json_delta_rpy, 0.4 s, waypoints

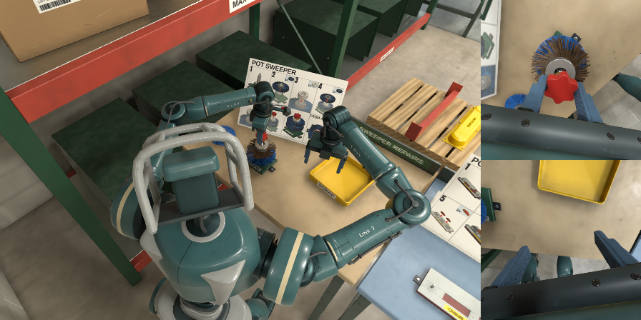R 455 -205 215, -1 0 -100, 0 -100 0, 99. L 544 46 160, 0 0 -100, -100 -9 0, 42. Base. Camera -258 -232 1064, 57 26 -78, 40 -92 -2

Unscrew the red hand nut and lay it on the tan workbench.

{"right": {"position": {"x": 50.8, "y": 139.3, "z": -18.0}, "rotation": {"roll": 0.0, "pitch": 0.0, "yaw": -0.1}, "grip": 0.67}, "left": {"position": {"x": -31.1, "y": 150.9, "z": -8.9}, "rotation": {"roll": 0.3, "pitch": 0.1, "yaw": 11.1}, "grip": 0.28}}
